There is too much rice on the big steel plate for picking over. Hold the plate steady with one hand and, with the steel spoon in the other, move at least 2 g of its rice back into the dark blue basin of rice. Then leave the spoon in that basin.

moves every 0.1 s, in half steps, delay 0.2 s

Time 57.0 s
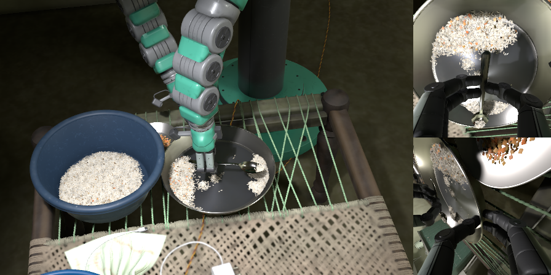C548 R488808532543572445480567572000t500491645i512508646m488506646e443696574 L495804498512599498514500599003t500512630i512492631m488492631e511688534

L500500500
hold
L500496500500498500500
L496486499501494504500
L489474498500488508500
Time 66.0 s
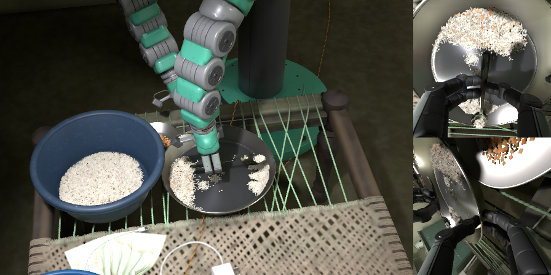C548 R488808532543572445480567572000t500490645i512508646m488506645e443696574 L496804497513599502486500599003t500512630i512492631m488492631e514690532

L487466499498502509500
L477444499500504516500
L466428502499504521500
L453424502497508521500
L439424503495510522500
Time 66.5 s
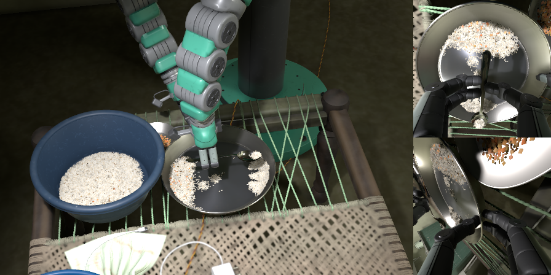C548 R488808532543572445480567572000t500490645i512508646m488506645e443696574 L492797497505600501488500599003t500512630i512492631m488492631e515682532

L430434508497512521500
L422438509496514519500t500496497i500502500
L415452513493516516500
L410460512491516516500
L406466511491516516500
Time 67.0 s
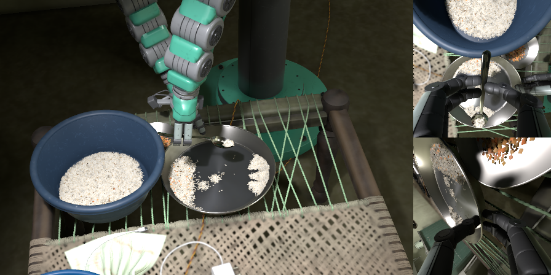C548 R488808532543572445480567572000t500490645i512508646m488506645e443696574 L475777498486599497498503600003t500512630i512492631m488492631e514664536

L404472509493516516500
L402478510495516513500
L403486505496514511500
L404492503499510513500
L411498497501506514500
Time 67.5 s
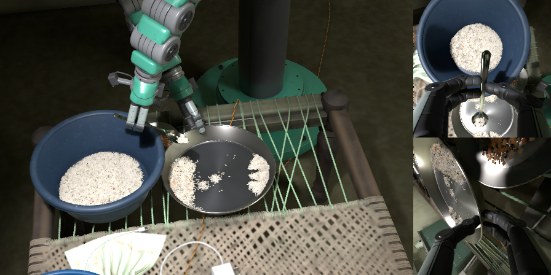C548 R488808532543572445480567572000t500490645i512508646m488506645e443696574 L449768501472596493512510599003t500512630i512492631m488492631e505664541

L426504492502502518500
L444504490505500523500e514560482
L460506484507496529500
L469506480508492535500
R500500500 L480510484510494535500
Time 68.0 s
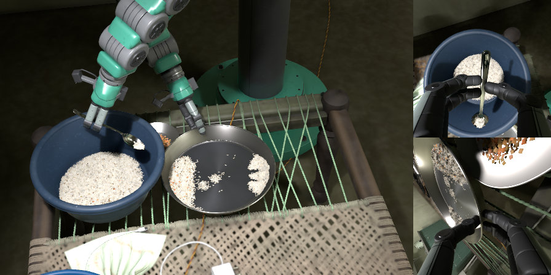C548 R488808532543572445480567572000t500490645i512508646m488506645e443696574 L426767501458591497516511598003t500512630i512492631m488492631e501679540

L491508486510494535500e557560473
L500504484508494537500e566554475
L513506485508496537500e572558476
L520506487508498537500e575570479
L521502485508498537500e572576484
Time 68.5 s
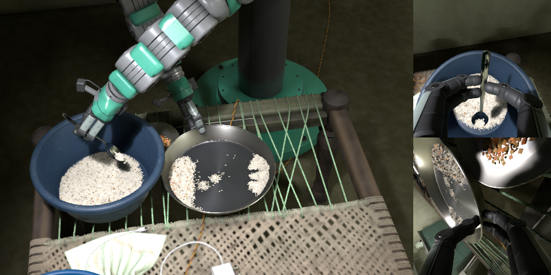C548 R488808532543572445480567572000t500490645i512508646m488506645e443696574 L420768496432573500508507599003t500512630i512492631m488492631e514694533

L522504487510498535500e563574488
L519504492509498531500e549556489
L515506493506498525500e531536491
L511504493504498516500e517522494
L503500497502500508500e507510496
